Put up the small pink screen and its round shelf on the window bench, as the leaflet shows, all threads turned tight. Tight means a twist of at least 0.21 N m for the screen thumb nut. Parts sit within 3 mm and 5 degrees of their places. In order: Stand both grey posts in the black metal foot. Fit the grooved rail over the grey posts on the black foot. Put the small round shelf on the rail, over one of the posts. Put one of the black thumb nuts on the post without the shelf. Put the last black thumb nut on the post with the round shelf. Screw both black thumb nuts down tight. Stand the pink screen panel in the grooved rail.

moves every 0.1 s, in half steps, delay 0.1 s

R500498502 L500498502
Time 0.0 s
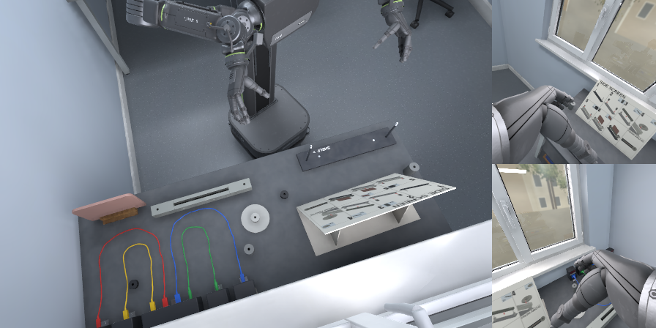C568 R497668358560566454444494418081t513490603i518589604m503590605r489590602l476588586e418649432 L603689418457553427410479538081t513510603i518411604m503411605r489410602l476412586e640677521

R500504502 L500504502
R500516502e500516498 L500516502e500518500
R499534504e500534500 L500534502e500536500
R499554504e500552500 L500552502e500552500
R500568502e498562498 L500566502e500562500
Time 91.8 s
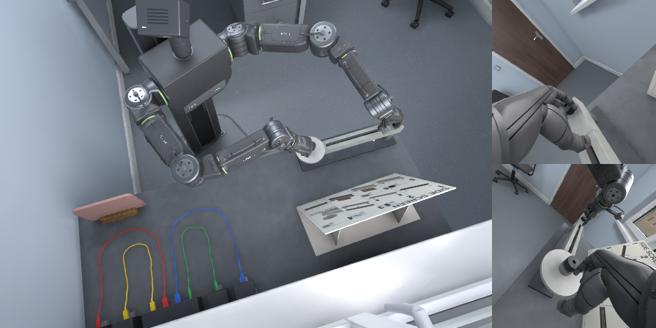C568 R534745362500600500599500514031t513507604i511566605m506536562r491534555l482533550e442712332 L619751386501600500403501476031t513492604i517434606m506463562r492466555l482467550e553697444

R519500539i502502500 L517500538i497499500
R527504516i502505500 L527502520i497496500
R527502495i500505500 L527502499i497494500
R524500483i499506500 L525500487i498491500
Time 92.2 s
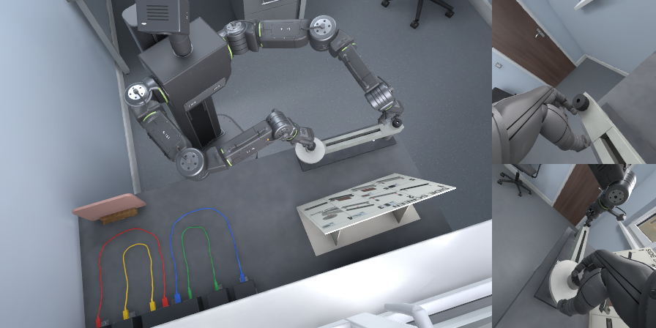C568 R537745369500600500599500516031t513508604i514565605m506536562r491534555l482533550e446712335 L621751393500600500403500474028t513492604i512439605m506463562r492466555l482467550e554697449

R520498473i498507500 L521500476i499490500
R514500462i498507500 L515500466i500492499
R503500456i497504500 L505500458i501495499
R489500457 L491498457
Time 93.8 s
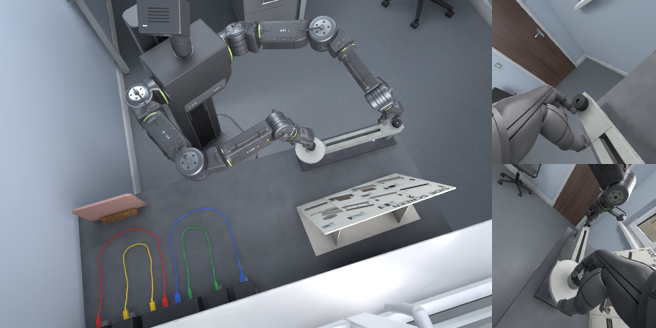C568 R537745369500600500599500516029t513508604i514563605m506536562r491534555l482533550e446712335 L621751393500600500403500474029t513492604i512438605m506463562r492466555l482467550e554697449

R520498472i499508500 L521498476i500490500
R514500462i499509500 L516498464i501492500
R501500455i498506500 L505500458
R489500457i497501500 L490498459i503500500
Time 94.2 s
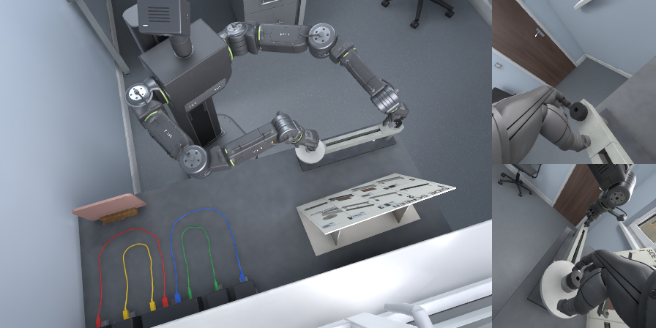C568 R541746365499600500599501517036t513508604i516575606m506536562r491534555l482533550e448712337 L625752390500600500404500474035t513492604i510425605m506463562r492466555l482467550e553699442

R476498470i497496500 L478496469i503504501
R468496485i497493500 L469496481i503506501
R467496501i498492500 L466496497i502509501
R468496516i500490500 L465496511i500510501
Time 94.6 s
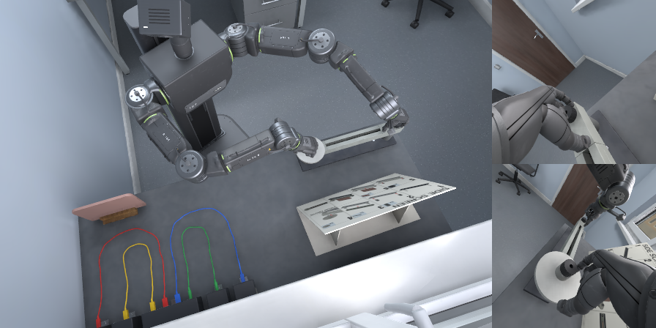C568 R538746360500600500599500516037t513507604i511578605m506536562r491534555l482533550e445713334 L623752384500600500403500474037t513492604i514421605m506463562r492466555l482467550e552699438

R472496529i502490500 L468496524i500512500
R479496541i502489500 L476496538i498512500
R489496551i502491500 L486496546i497510500e507492534
R504498552i502498500 L500498549i496504500e505494527
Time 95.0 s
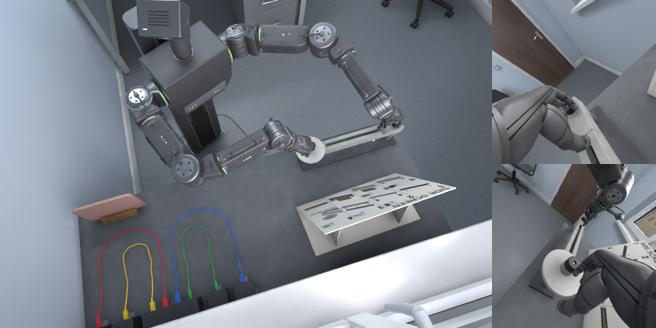C568 R534746362500600500599500514030t513507604i511564604m506536562r491534555l482533550e442713332 L619752386500600500403501475031t513492604i517435605m506463562r492466555l482467550e553697444

R519500535i502503501 L515500536i497497500
R527504516i501506501 L525504519i497494500
R527502495i500507501 L527502499i497493500
R524500484i499507500 L527500487i498490500
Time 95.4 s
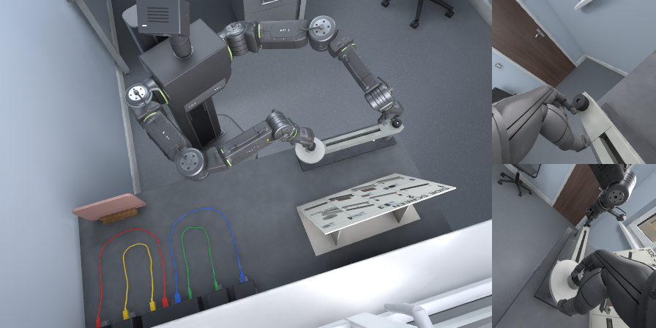C568 R537746369500600500599500516030t513508604i514564605m506536562r491534555l482533550e446712335 L621751393500600500403500474028t513492604i512439605m506463562r492466555l482467550e554697449

R520500472i498508500 L521500476i499490500
R514500462i498508500 L516500464i500492500
R501500455i498505500 L503500458
R488500459i497500500 L490498459i502500500
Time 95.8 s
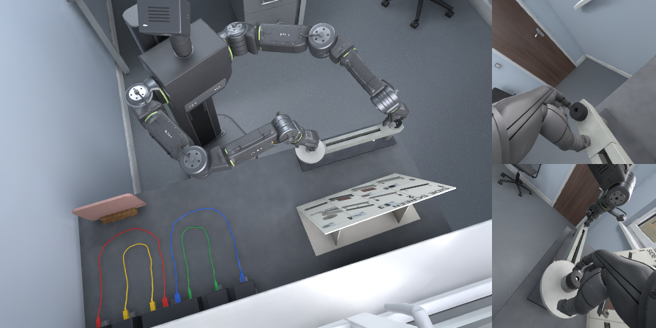C568 R541746365500600500599500517036t513508604i515576605m506536562r491534555l482533550e448713337 L625752390500600500404500474035t513492604i510425605m506463562r492466555l482467550e553699442

R476498470i497496500 L478496469i503504500
R468498485i497493500 L469496481i503507500
R467496501i499492500 L466496497i502509501
R469498514i501491500 L465496511i500511501
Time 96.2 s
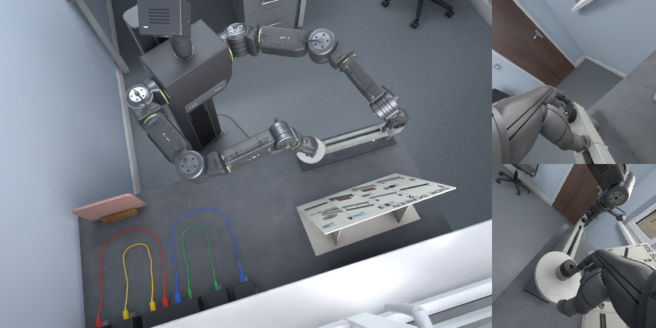C568 R538746360500600500599500516037t513507604i510577605m506536562r491534555l482533550e445713334 L623752384500600500403500474037t513492604i514422604m506463562r492466555l482467550e552699438

R472496527i502491501e489492492 L468496526i499512501
R479496541i503490501e500494500 L474496537i498512500e508490540
R489496551i503490501 L482496537i496510500e505490527
R503498554 Li496504499
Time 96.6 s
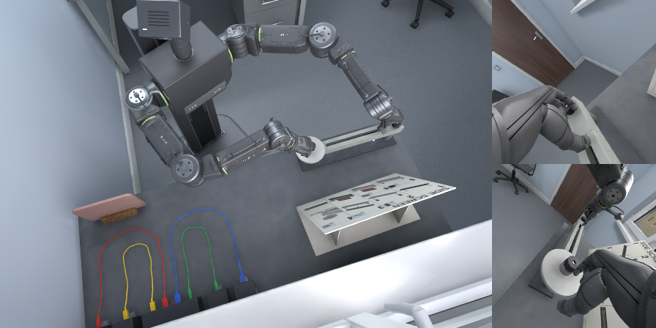C568 R534746362500600500599500514031t513507604i511565605m506536562r491534555l482533550e442712332 L619752386501600500403501475031t513492604i516435605m506463562r492466555l482467550e553697444

R519502537i502503500 Li497499500
R525504517i501505500 Li498497500
R518502504i500505500 Li498494500
Ri499508500 Li499492500
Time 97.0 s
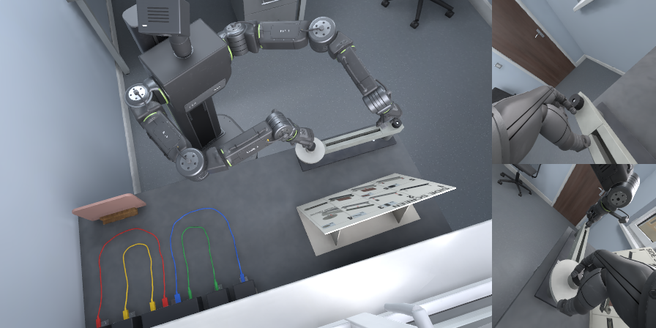C568 R537746369500600500599500516030t513508604i514564605m506536562r491534555l482533550e446712335 L619752390500600500403500474029t513492604i512438605m506463562r492466555l482467550e553696447

Ri499508500 Li500491500
Ri498509500 Li500491500
Ri498508500 Li500490501
Ri498507500 Li501488501
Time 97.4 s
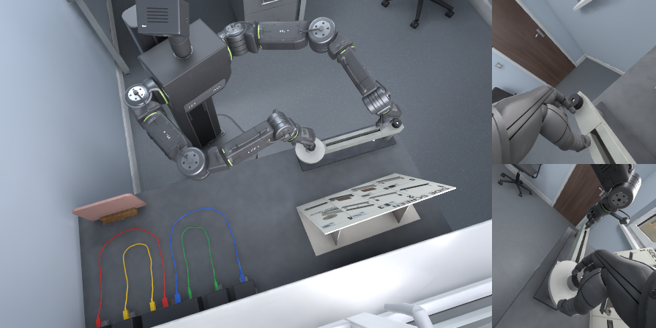C568 R538746369500600500599500516032t513508604i514569605m506536562r491534555l482533550e447712336 L618752389500600500403500474030t513492604i511436605m506463562r492466555l482467550e553696446

Li501487500
Ri498504499 Li502487500
R503500496i498503499 L502502500i502486499
R507500495i497503499 L503502505i503485499
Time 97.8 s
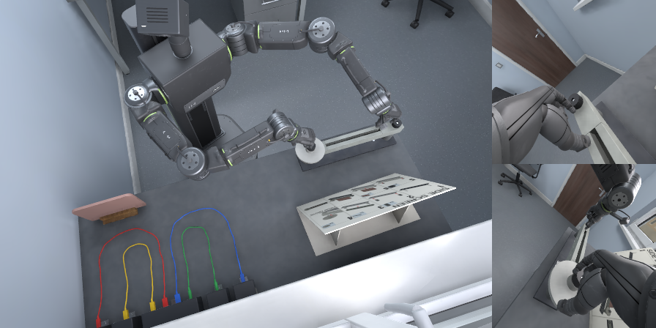C568 R538746369500600500599500516034t513508604i514572606m506536562r491534555l482533550e447712336 L618751389500600500403500474030t513492604i511435605m506463562r492466555l482467550e553696446

R510500492 L504502509i503485499
R510500490i497502500 L508502512i503484499
R511500486 L509502514i502482499
R510500484i498499500 L512502513i502481498
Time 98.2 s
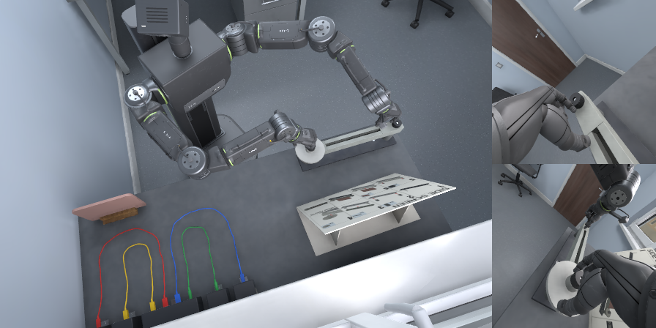C568 R539746368500600500599500517036t513507604i513575605m506536562r491534555l482533550e447712337 L618752391500600500403500474030t513492604i513435605m506463562r492466555l482467550e554696447

R508500483i498497500 L512502511i502481498
R506500483i498495500 L513500505i502483498
R502498482i498495500 L510498502
R498496481i499494500 L508496502i502497500
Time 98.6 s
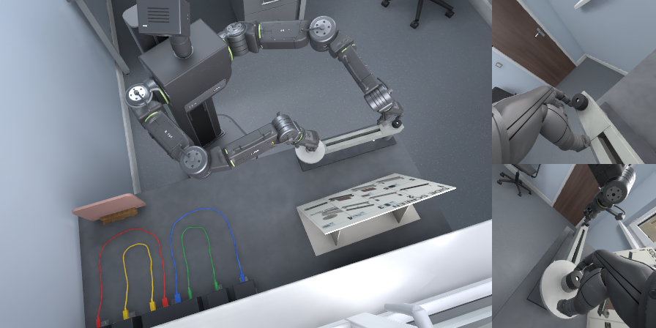C568 R541746366500600500599500516036t513507604i512575605m506536562r491534555l482533550e448713337 L621752392500600500403500474039t513492604i514417604m506463562r492466555l482467550e554697448

R493496482i500494500 L505496503i499509501
R493498482i500493500 L508496502i498513502
R492498482i501491500 L509496498i498511501
R489498483 L508496493i500508500
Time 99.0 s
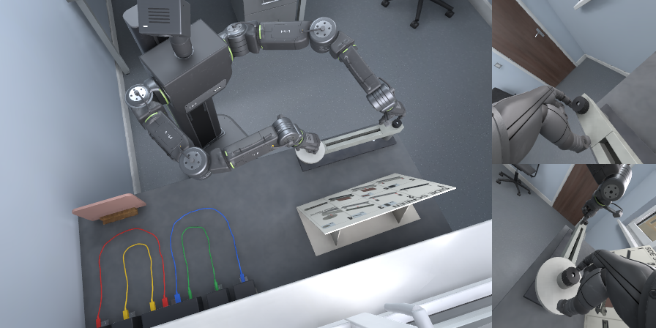C568 R541746363500600500599500516036t513507604i511575605m506536562r491534555l482533550e447713337 L622752392500600500403500474036t513492604i513424605m506463562r492466555l482467550e554697448

R487498485i501490500 L506496491i500506500
R486498489i501490500 L504496489i501505500
R484498490i501489500 L505496487i501505500
R483498492i502489500 L503496484i502504501
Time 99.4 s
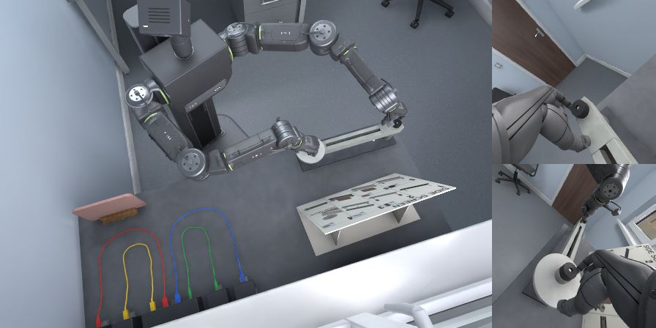C568 R540746361500600500599500516035t513507604i511573605m506536562r491534555l482533550e446713335 L624752392500600500404500474033t513492604i511429605m506463562r492466555l482467550e554698445

R483498494 L502496482
R482498498i503489500 L501496478i503504501
R482498500 L498498479
R481498504 L494496480i504507500
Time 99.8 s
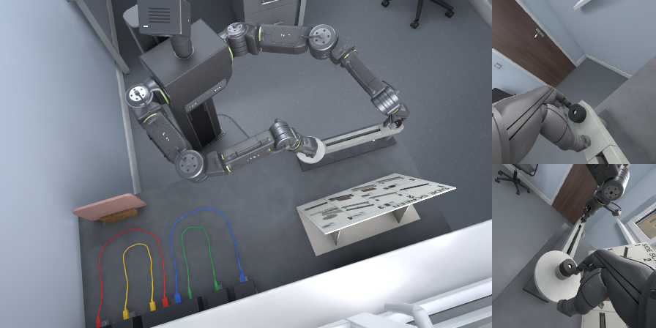C568 R539746360500600500599500515034t513508604i511571605m506536562r491534555l482533550e445713334 L626752389500600500404500474034t513492604i511426605m506463562r492466555l482467550e553699442

R480498508i503489500 L492496480i504508500
R480498510 L489496483i502509500
R481498514i503494500 L487496485i501510500
R484498517i503497500 L486496487i501511499
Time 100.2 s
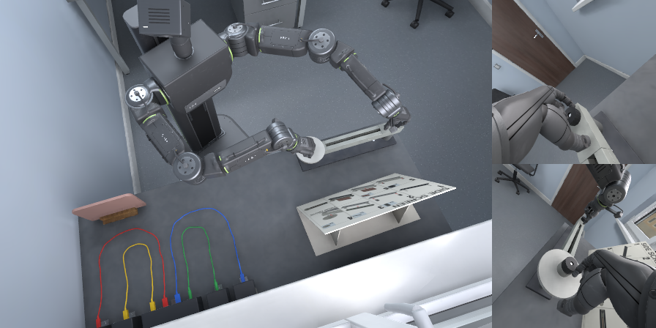C568 R536746360500600500599500515030t513508604i512564605m506536562r491534555l482533550e443713333 L625752386500600500403500474035t513492604i514426606m506463562r492466555l482467550e552700439

R486500520i503501501 L486496491i500510499
R488500518i502505501 L485498493i500510499
R490500518i501508501 L485498495i499508500
R494500519i500510501 L484498499i499505500
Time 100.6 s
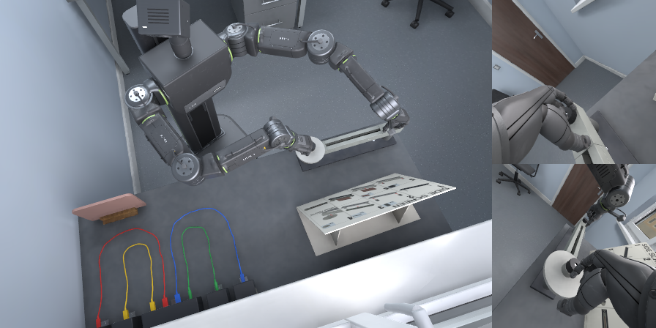C568 R535746362500600500599500515028t513508604i515560605m506536562r491534555l482533550e442713332 L624752384500600500403500475031t513492604i515433605m506463562r492466555l482467550e552700437

R496500520i500511500 L485498501
R498500520i500512500 L485498503i498496500
R502500521i500514500 L485498505i498495500
R504502519i499515500 L486500507i498494500
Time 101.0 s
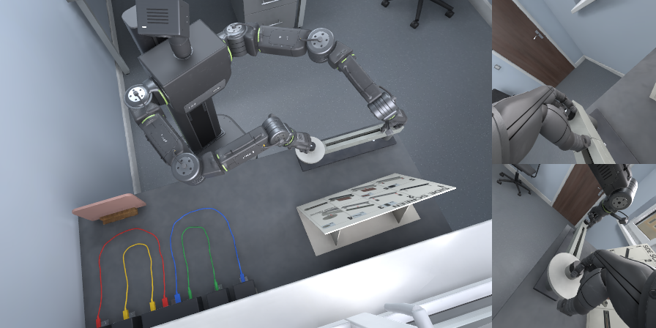C568 R534746365500600500599500516029t513508604i514563605m506536562r491534555l482533550e442713333 L622752384500600500403500475030t513492604i514435605m506463562r492466555l482467550e552699438

R507500518i499516499 L485498511i497495500
R508500518i499517499 L487498516
R511500517i499518498 L488498518i497498500
R511500515i499520498 L491498523i495500500
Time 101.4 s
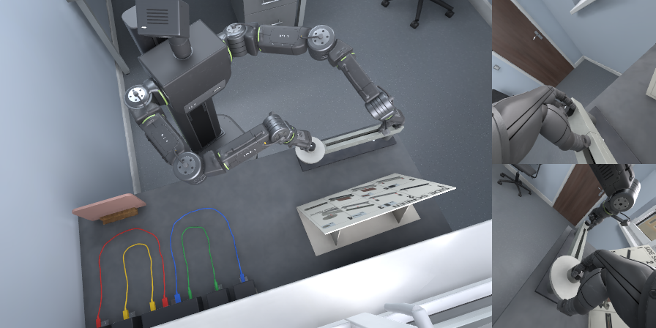C568 R535746367500600500599500516029t513508604i514563605m506536562r491534555l482533550e444713333 L620752384500600500403500476034t513492604i516428606m506463562r492466555l482467550e553698441

R512502511i499521498 L491498525
R513500507i498523498 L494500527i493501499
R516500503 L496500530i492500499
R514500501i497517497 L498500530
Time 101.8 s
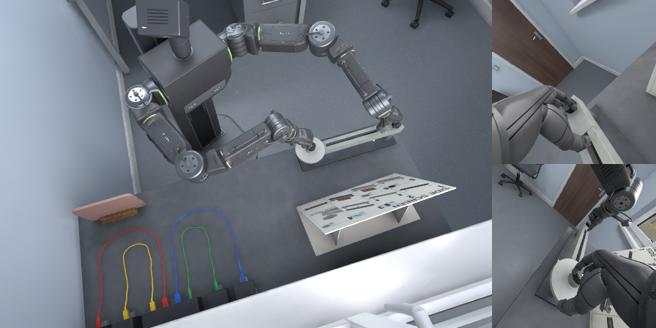C568 R536746368500600500599500516035t513508604i515575605m506536562r491534555l482533550e445713335 L618752385500600499403500477032t513492604i517432606m506463562r492466555l482467550e553697444

R497498505500500500500i497506498 L500500502500498500500i491497499
Ri500492501 L498500502
Ri501486502 L498500502500496500500i490495498
R495498505i501487502 Li492495498
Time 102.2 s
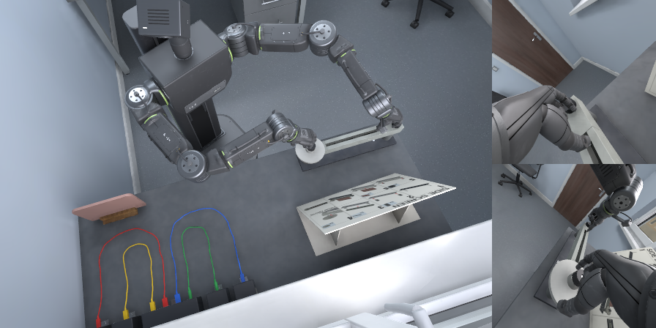C568 R537746369500600500599500516039t513507604i512582604m506536562r491534555l482533550e446713335 L618752385500600499403500477031t513492604i513433606m506463562r492466555l482467550e554697445

Ri501491501 Li495492499
Ri500496501 Li495491499
R500500500 L500502502502496500500i495490499
R504500501500502500500 Li496489499
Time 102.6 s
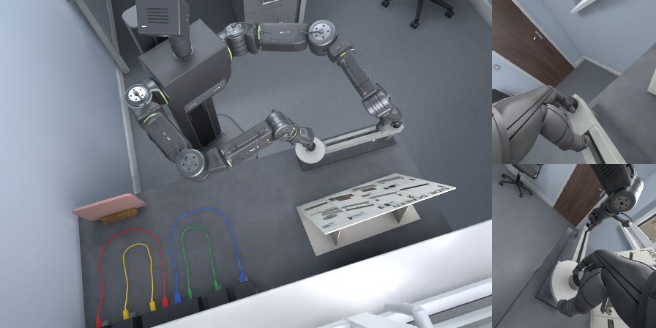C568 R537746369500600500599500516033t513508604i513571605m506536562r491534555l482533550e446713335 L618752386500600499403500476031t513492604i511434605m506463562r492466555l482467550e553697445

R509502498 L500502502i496489499
R511502494 Li496488499
R512502492498502500500 Li497488499
R512502490i499503499
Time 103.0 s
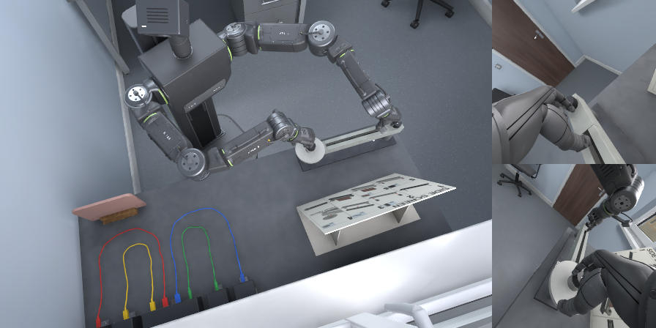C568 R538746369500600500599500516032t513508604i514568606m506536562r491534555l482533550e447713336 L617752386500600500403500475032t513492604i511432605m506463562r492466555l482467550e553698444

R513502488 Li498488498
R511502484i498507500 Li498488498
R510502482i497509500 Li499487498
R511500478i497511500
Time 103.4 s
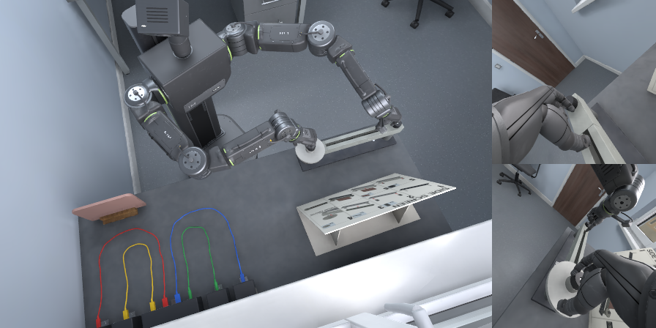C568 R539746368500600500599500516031t513508604i516566605m506536562r491534555l482533550e448713337 L617752386500600500403500475032t513492604i511432605m506463562r492466555l482467550e553698444

R509500477i496510499
R507500475i495510499 Li500486499
R504500472i494507499 Li500485499
R500500480i495500500 Li501485499
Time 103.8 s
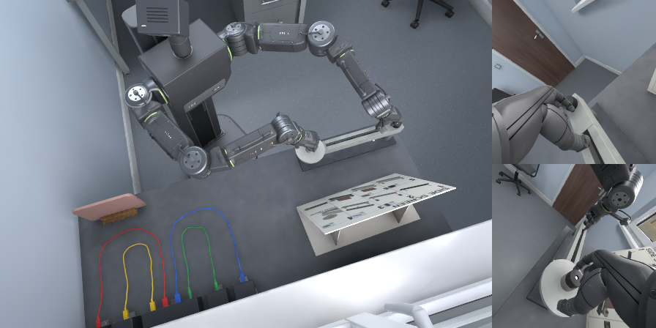C568 R541746365500600500599500516037t513508604i513578605m506536562r491534555l482533550e448714337 L617752386500600500403500475032t513492604i511432605m506463562r492466555l482467550e553698444

R497498483i496497500 Li501485499
R497498487i498495500 Li502485499
R495500487i500495501
R493500486i500494501 Li503485498
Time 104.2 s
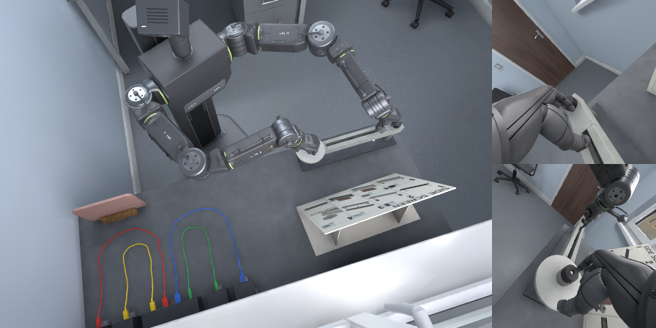C568 R541746362500600500599500515036t513507604i510576604m506536562r491534555l482533550e447714337 L617752386500600500403500474032t513492604i511431605m506463562r492466555l482467550e553698444

R490500488i501493501
R489500492i501493500 Li503484498
R489500494
R486498497i502494500
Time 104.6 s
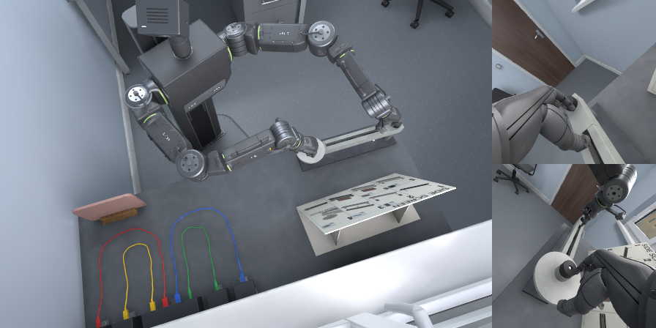C568 R539746360500600500599500515034t513508604i510573605m506536562r491534555l482533550e446714335 L617752386500600500403500474032t513492604i513431605m506463562r492466555l482467550e553698444

R486498499
Ri502495500 Li502483498
hold
Ri503495500
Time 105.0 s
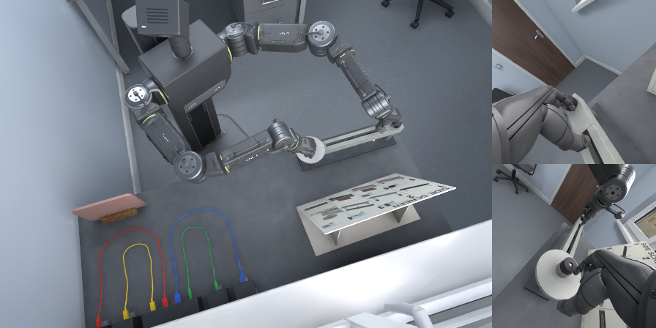C568 R538746360500600500599500514033t513508604i511571605m506536562r491534555l482533550e445714334 L617752386500600500403500474033t513492604i513430605m506463562r492466555l482467550e553697444

hold
Ri503496501 Li501483498
hold
R500500502 L504502501i501482498
R507500497 L504504491502498500500
R516500493 L506506481502496500500
R528500502i502495500 L523506476
R534500515 L541504480
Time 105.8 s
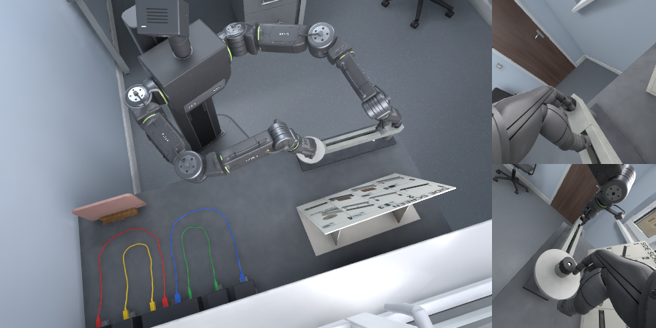C568 R538746359500600500599500515032t513508604i513569606m506536562r491534555l482533550e445714335 L617752384500600501404501473034t513492604i513428606m506463562r492466555l482467550e553698442

R530500533i499502499 L551502498i500488498
R519498545i499504500 L549498518i499501500
R513500537i499504500 L535496540500500500500i499513502
R512500523i499502500 L522496550i499514501
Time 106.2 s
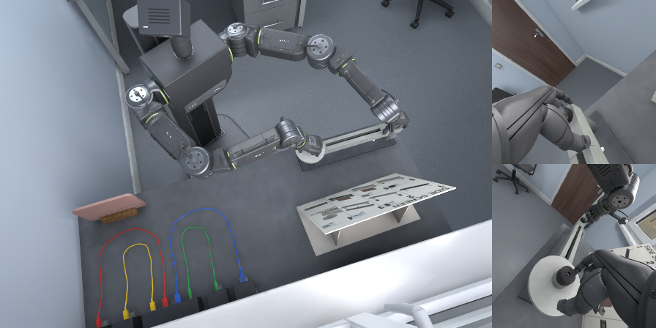C568 R544747363500600500599500515032t513508604i514568605m506536562r491534555l482533550e450714338 L625753383499600501404500472041t513492604i514414604m506463562r492466555l482467550e551702433

R508502510 L515498544i499511501
L512502529
R500500502 L507502514i500502500
L503500507
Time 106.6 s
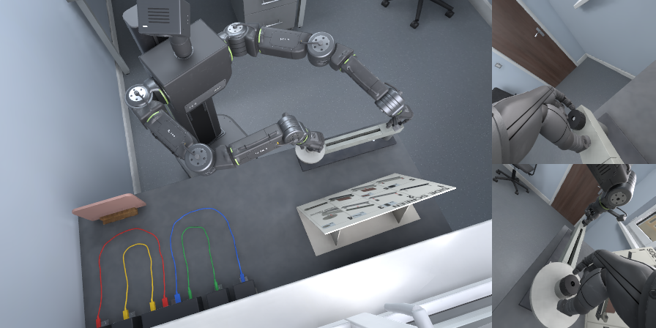C568 R545747365500600499599500515033t513508604i513570605m506536562r491534555l482533550e451714340 L629753389499600501404500473033t513492604i513429606m506463562r492466555l482467550e552702437

hold
hold
hold
R496496501t500506500i500495500 L495496505498502498500t500495500i500505500
R495494503 L495494505
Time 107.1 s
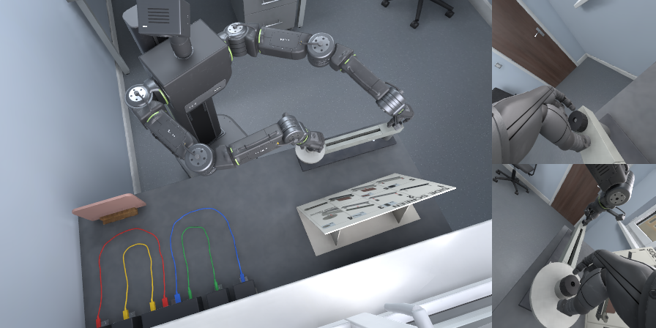C568 R546747365500600500599500515033t513508604i513570605m506536562r491534555l482533550e451714340 L629753390499600501404500473033t513492604i513429605m506463562r492466555l482467550e552703437

Ri500495500 Lt500495500i500505500
Rt500504500i500495500 L495494503498502500500t500496500i500505500
R496498501502500500500t500504500i500495500 Lt500496500i500505500
Ri500495500 Lt500496500i500505500
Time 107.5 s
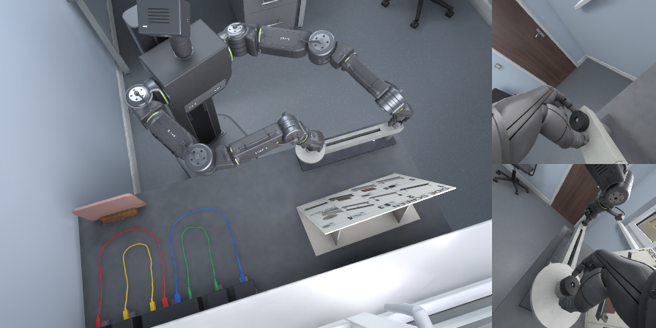C568 R545746366500600500599500515024t513514604i513564605m506536562r491534555l482533550e451714340 L629753391500600500404500473024t513486604i513436605m506463562r492466555l482467550e553702439

Rt500504500i500495500 Lt500496500i500505500
Rt500504500i500495500 Lt500496500i500505500
Rt500504500i500499500 L495498503t500496500i500505500
Rt499504500 Lt499500500i500501500
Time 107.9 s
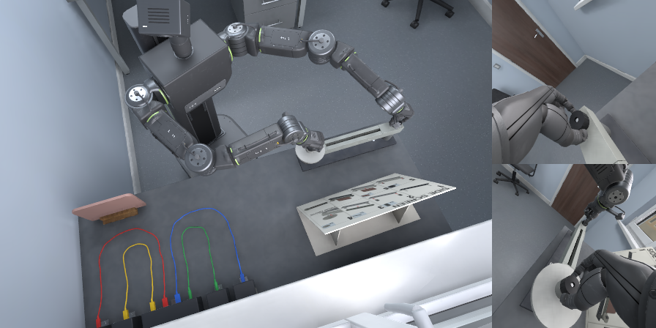C568 R545746366500600500599500515018t513517604i513560606m506536562r491534555l482533550e451714340 L629753390500600500403500474018t513482604i513440605m506463562r492466555l482467550e553702439

Rt500506499i501492498 Lt501487497i502513496m500500499r500500499
R498500500500502498500t501518495i503478493m500500498r500500498l500500499 L496498501500502500500t502474491i504526490m500500497r500500498l500500498
R498500500500514498500t503530488i505468486m500500497l500500498 L496498501500514500500t503466486i505533484r500500497
R498500500500526500500t504533486i506466484r500500498e504488503 L496496501500528500500m500500497l500500498
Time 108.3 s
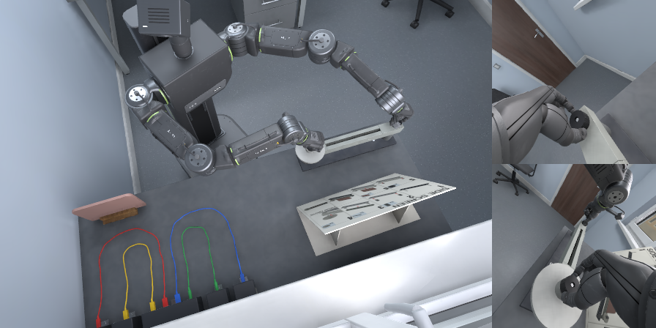C568 R545747366500600501599500514014t513520604i513557605m506536561r491534554l482533549e451714340 L629753391500600500403500475014t513480604i513443605m506463560r492466554l482467549e553702440

R498498502500538500500m500500497r500500498l501500498 L496496501500538500500t504470488i505530486m500500497r500500498l500500498
R498498502500544500500t505533486m500500497r500500498l501501498e507470504 L498496500500544500500t503469487i505532485r500500498
R498498500498546500500r500500498e507464506 L498498500500546500500t502468486i506533484m500500497r500500498l500500498e505498534
R496498497498546500500t509534485m500500497r500500498l500500498 L498496500500548498500r500500498
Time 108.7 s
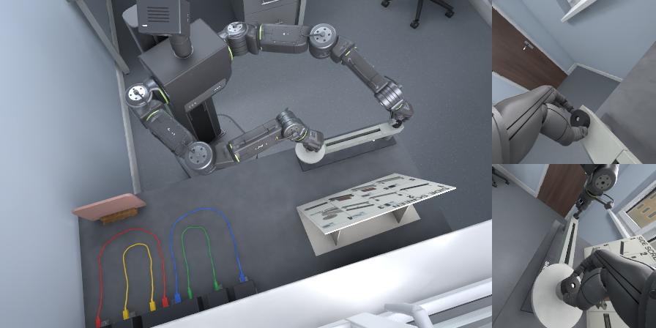C568 R545747366500600501600500495013t508521604i514557605m506536558r491534552l483534546e452712340 L629753391500600500400500493013t516479604i512443605m506463557r492467551l482467546e554701445

R496498497500548500500 L496496497498548498500t499467486m500500498r500500498l500499498
R496500497500548500500t511534485m500500497r500500498l500500498e515468517 L496496497498546500500m500500498r500499498
R497498495500548500500e514464519 L497496495498534500500
R497498495500546500500m500501498r500501498 Lt494468486i506532484m500499498r500499499l500499499
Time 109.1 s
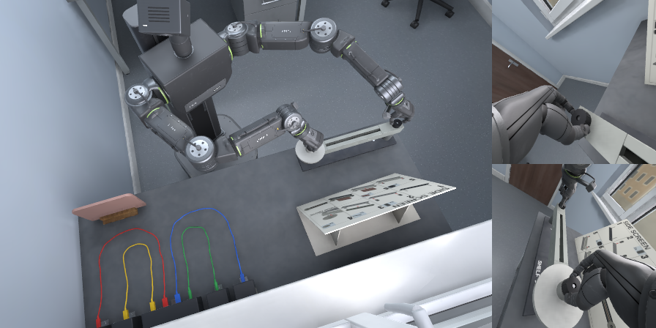C568 R546747367500600500596500471012t507522604i514556605m506536554r492534550l482534544e453707342 L630753392500600500402500517013t520479604i512444605m506463554r492466549l482466544e555701451

R497498495500534500500
Rt513533485r500501498l500501499
Lt493467486r499499499l500500499
Rt514533484r500501499
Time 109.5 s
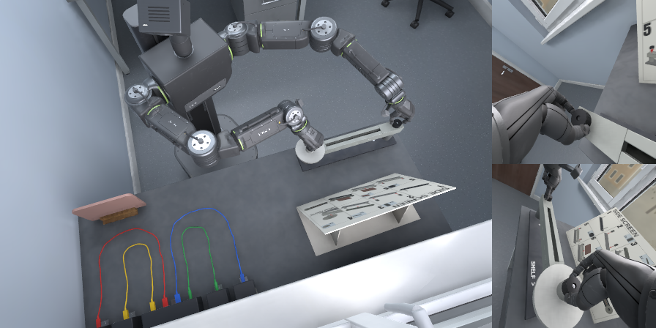C568 R546747366500600501590500456013t508522604i515556605m506537553r492535548l482534543e455703344 L630753392500600500403500523013t520479604i512444605m506462553r492465548l482465543e555701452

Lt492467486
hold
R495498495500504500500 L495496495500504500500
R495498497500516500500t512533485 L495498495500516500500t492467485i506533483r500499499
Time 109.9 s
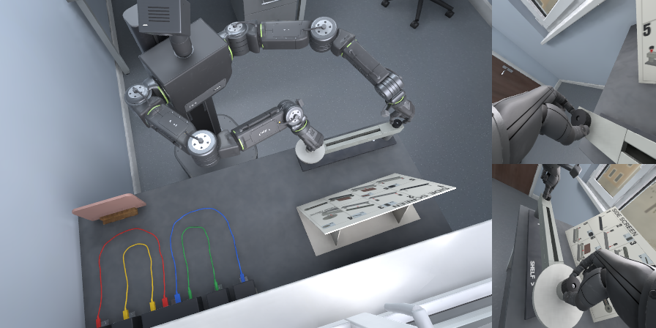C568 R546747366500600500589500455013t511521604i515556605m506537553r492536547l482535543e455703344 L630753391500600500403500523014t518479604i512444605m506462553r491465547l482465543e555701452

R495498497500530500500 L495498495500530500500
R495498497500540500500e519484526 L495496495500540500500
R495498497500542500500 L495496495500544500500
R493498494500534502500 L493496494500534498500
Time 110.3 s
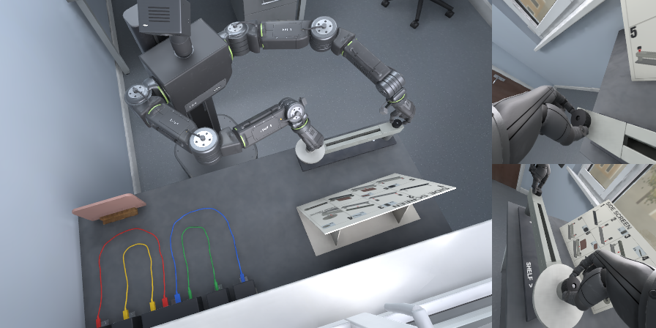C568 R546747366501600501582500443013t512522604i515556605m506537553r492536547l482535543e456702346 L630753391500600500407500536013t517479604i512444605m506462553r491464547l481465543e555702454

Rt512533485e512488519 L493496494
Lt493468485
R493498496
hold
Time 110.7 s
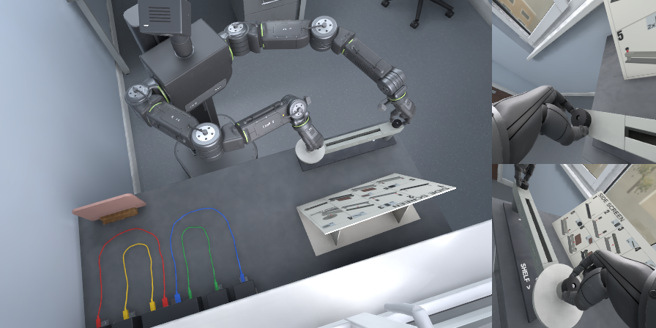C568 R546747366500600500576500434013t512522604i515556605m506537553r492536547l482535543e458700349 L630753391501600500411500545013t517479604i512444605m506462553r491464547l481465543e555703455

hold
R496498499500500500500 L494496499500500500500t492467485
hold
Rt512533484
hold
